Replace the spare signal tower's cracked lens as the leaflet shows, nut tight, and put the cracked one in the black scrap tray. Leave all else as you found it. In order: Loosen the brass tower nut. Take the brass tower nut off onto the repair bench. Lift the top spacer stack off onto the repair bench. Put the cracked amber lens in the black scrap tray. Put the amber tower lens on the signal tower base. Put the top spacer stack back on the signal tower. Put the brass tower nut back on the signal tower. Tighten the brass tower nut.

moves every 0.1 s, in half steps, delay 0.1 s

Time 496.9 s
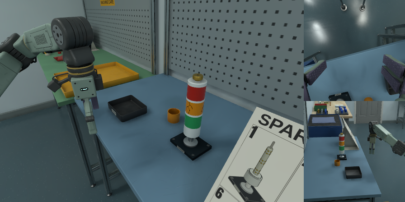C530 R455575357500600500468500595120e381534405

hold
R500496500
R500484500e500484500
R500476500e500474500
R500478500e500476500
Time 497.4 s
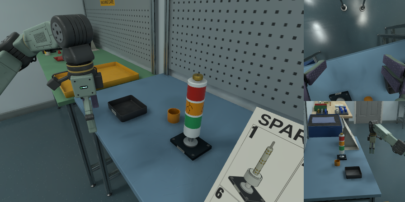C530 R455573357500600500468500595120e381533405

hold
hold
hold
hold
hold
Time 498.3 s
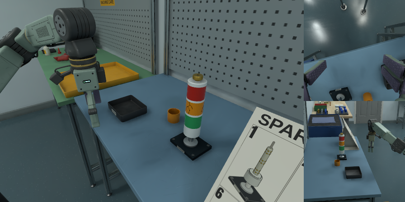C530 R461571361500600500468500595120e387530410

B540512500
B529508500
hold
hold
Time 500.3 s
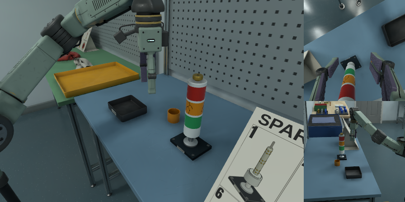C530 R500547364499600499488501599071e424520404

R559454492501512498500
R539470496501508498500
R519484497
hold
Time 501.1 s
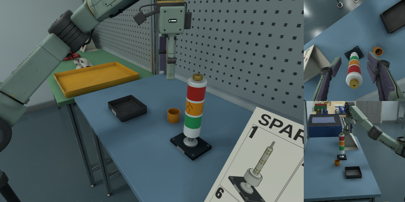C530 R511538362500600500495500600062e436517394

R535508502500500500489
R552512502
R559512502501500498491
R562512502
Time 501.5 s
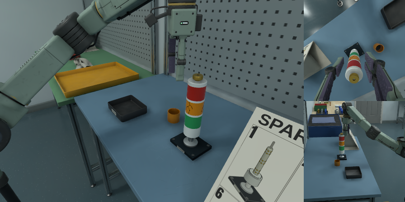C530 R519540363499600500495500600050e441518391

R558510501501500498495
R548508502
R535504502
R520502502
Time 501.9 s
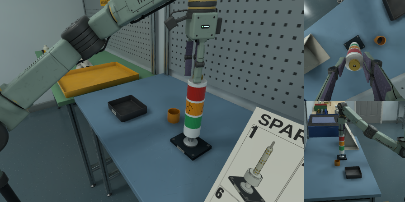C530 R530542363500600500495500600042e450520383

hold
hold
hold
R500500500500500500460
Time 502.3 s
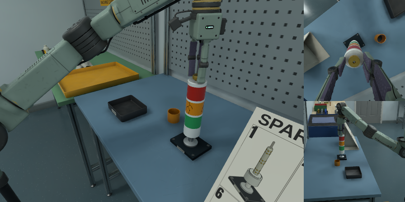C530 R531542363500600500495500600042e452521381

R500500500500500500460
R500500500500500500460
R500500500500500500462
hold
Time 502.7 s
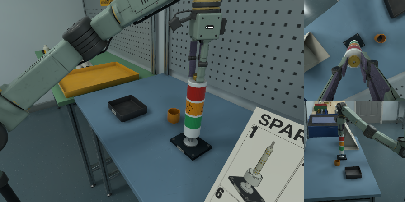C530 R531542363500600500495500600027e452521381

hold
hold
hold
R499500502500492500500
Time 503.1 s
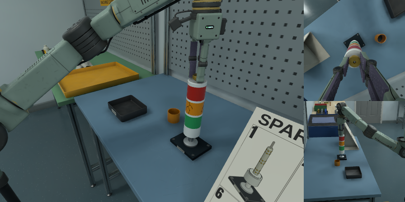C530 R531542363500600500495500600026e452521381

R499500502500454500500
R499500502500412500500
R499500502500390500500
R499500502500384500500
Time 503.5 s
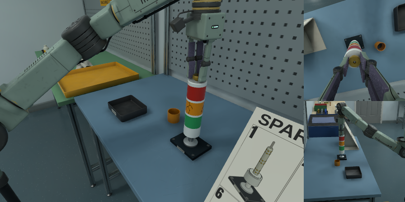C530 R531542363500600500447500585026e452519381

R499500502500384500500e490482493
R500500500500384500500
R500500500500382500500
R500500500500382500500e497498500
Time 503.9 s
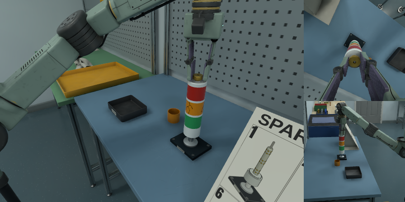C530 R531542363500600500404500529026e450517380

R500500500500386500500
R500500500500384500500e500502503
R500500500500382500500
R500500500500384500500e502504501
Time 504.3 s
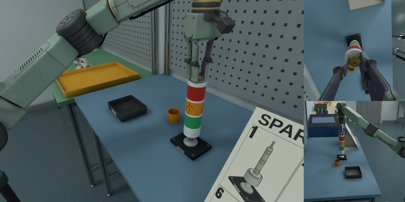C530 R531542363500600500413500451026e450516379

R500500500498384499500
R501500498500384500500e500502500
R503500500500386500500e501502498
R503500500500386500500e501502498
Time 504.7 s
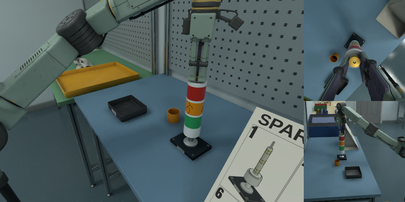C530 R531542363499600500486500401026e450517379

R503500500501384498500e499502502
R503500500501386498500
R502500501501386498500e500500500
R502500501501382498500
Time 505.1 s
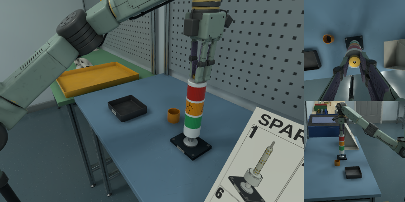C530 R531542363500600500555500416026e450517380

R502500501500384500500e501502498
R502500501500386500500
R502500501500386500500e502502501
R502500501501386498500
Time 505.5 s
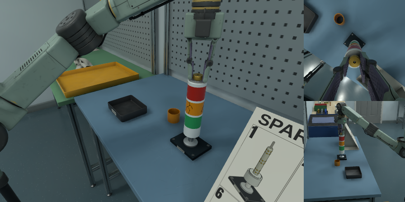C530 R531542363500600500599500483026e450516379

R502500501501386498500e503502502
R502500501500382500500
R502500501500382500500e503502500
R500500503500390500510
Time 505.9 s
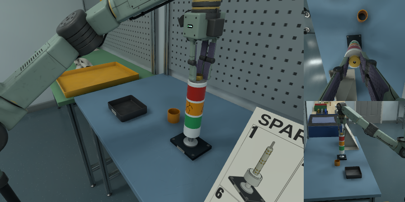C530 R531542363500600500580500560026e450517379

R500500503500430500509
R500500503500472500500
hold
hold
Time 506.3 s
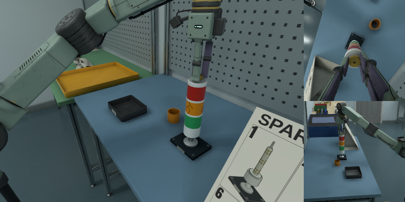C530 R531542363500600500549500587026e450516379

hold
R500500500500500500500
hold
R500500500500508500500e504506501
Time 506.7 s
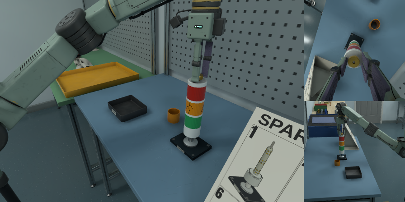C530 R531542364500600500549500587035e450516379

R500500500500546500500e508512503
R500500500500588500500
R500500500500612500500
R500500500500616500500
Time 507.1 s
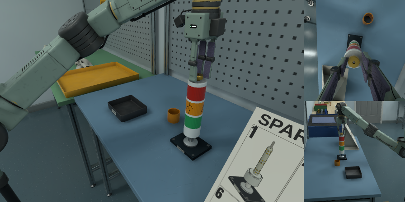C530 R531542364500600500579500561035e451518380

R501500498500618500500
R500500500503618500500
R500500500501620498500
R500500500500618500500
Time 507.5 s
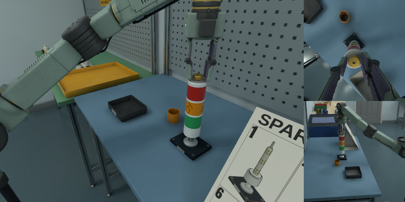C530 R531542363500600500596500472035e452521381

R500500500500618500500
R500500500502616501500e500498500
R500500500502618501500
R500500500500618500500e498496499
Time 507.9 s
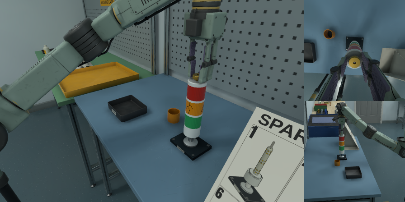C530 R531542364500600500553500415035e453522381

R501500498500616500500
R500500500500616500500e497498500
R498500499500618500500
R499500502500618500500e499498502
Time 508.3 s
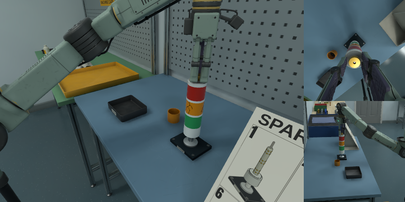C530 R531542363500600500473500404035e453521381

R500500500500616500500
R501500498500616500500e500498497
R501500498500616500500
R500500500500616500500e498498499
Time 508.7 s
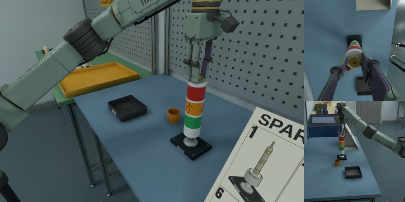C530 R531542363500600500411500455035e453521381

R500500500500616500500
R499500502500618500500e500496500
R500500500500618500500
R500500500500620500500e498498499
